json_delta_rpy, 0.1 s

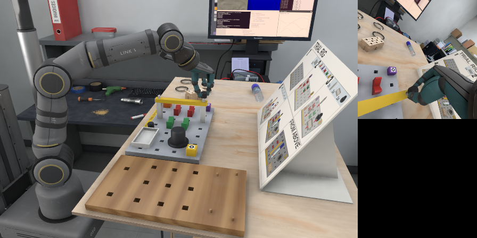R 459 238 115, 5 4 -100, 76 64 7, 6, tips 13 26 104, 13 52 106, 5 37 53. Base. Camera 576 -591 438, -21 87 -44, 97 23 -1

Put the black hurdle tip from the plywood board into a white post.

{"arm": {"position": {"x": 0.1, "y": 0.1, "z": -2.2}, "grip": 0.00}}
